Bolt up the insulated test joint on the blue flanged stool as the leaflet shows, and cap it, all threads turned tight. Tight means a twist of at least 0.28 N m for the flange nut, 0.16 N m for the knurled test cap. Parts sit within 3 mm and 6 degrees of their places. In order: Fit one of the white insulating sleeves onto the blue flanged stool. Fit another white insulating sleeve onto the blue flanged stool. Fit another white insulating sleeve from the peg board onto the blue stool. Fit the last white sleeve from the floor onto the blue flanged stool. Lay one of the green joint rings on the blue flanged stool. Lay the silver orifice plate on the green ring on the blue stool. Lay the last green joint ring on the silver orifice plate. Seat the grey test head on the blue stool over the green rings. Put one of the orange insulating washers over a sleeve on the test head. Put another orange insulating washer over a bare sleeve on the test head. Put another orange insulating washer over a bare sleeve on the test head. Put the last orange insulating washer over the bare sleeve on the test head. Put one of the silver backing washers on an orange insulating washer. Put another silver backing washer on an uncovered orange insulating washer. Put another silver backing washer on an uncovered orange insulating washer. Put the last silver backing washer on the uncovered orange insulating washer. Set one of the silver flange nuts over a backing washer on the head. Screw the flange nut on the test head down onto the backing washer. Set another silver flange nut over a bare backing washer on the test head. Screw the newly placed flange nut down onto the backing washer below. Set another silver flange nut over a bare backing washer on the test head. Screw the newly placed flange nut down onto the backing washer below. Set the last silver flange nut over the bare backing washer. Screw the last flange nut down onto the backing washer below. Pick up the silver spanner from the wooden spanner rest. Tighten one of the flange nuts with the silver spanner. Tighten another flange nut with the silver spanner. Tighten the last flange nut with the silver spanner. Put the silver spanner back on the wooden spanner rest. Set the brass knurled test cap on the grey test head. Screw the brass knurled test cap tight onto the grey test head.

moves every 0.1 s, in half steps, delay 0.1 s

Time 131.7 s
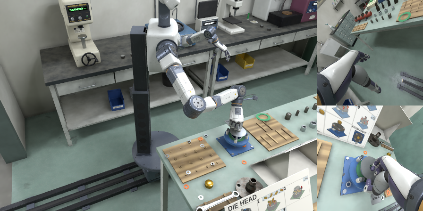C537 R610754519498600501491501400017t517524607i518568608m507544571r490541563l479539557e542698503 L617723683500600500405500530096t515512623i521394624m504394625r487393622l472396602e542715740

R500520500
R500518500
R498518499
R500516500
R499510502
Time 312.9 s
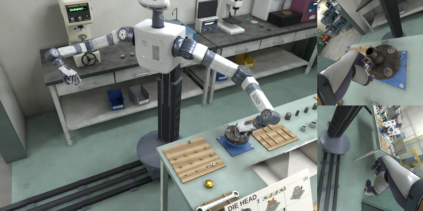C537 R357722595495597475598500481022t516521607i517572608m507544574r490540566l478539560e374690675 L613749499500600501589500455016t515474624i516430626m506456574r490460566l479461559e617687559

L490498466i499505499
L481500475
L475500488i498497501
L474500499i499495501
L478502509i499493501
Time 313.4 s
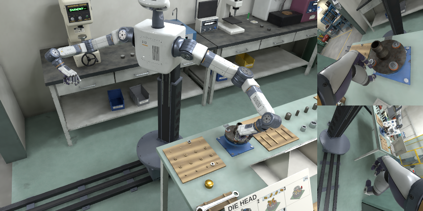C537 R356722595495597476598500480022t516521607i517572608m507544574r490540566l478539560e374690676 L610749493500600500589500455011t515474624i516439624m506456574r490460566l479461559e616686555

L482504518i499492502
L491502524i499494501e509504527
L500500529
L511500528i500497500
L518500522
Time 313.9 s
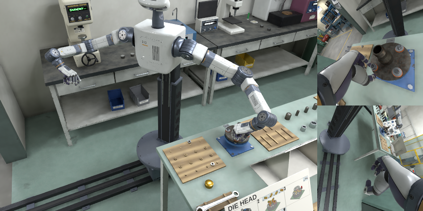C537 R356722595495597475598500480022t516521607i517572608m507544574r490540566l478539560e374690676 L607749497500600500589500455016t515474624i514429626m506456574r490460566l479461559e618688561

L523500511i501502500
L523502502i500504500
L522502491
L519502483i501508499
L512500475i501510498
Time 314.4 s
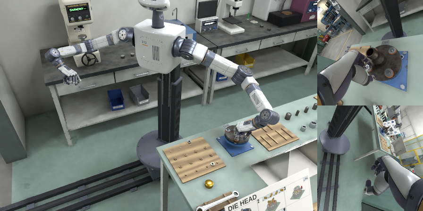C537 R356722595495597475598500481022t516521607i517572608m507544574r490540566l478539560e374690675 L612749499500600500589501455019t515474624i515425627m506456574r490460566l479461559e618687561

L505502467i500511498
L492502465i499511498
L481500466i498506499
L473500483i498499500
L471498495i498496501
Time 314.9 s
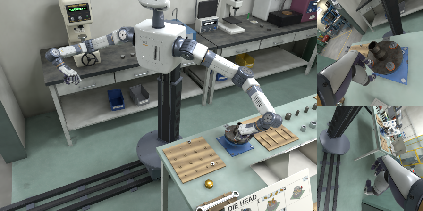C537 R357722595495597476598500480022t516521607i517572608m507544574r490540566l478539560e374690676 L611750493500600500589500455011t515474624i516440624m506456574r490460566l479461559e616686555

L476500508i498495501
L483502516i498494501
L492504525i498493501
L501502529i498493501e510502529
L510500529i499494501
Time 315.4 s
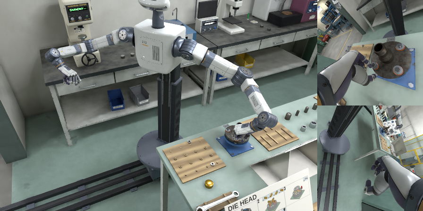C537 R356722595495597475598500480022t516521607i517572608m507544574r490540566l478539560e374690676 L606749495500600499589500455014t515474624i515433625m506456574r490460566l479461559e617688560

L519500525
L524500514i500502500
L525502503i500504500
L522502491i500505499
L518502482i501508499
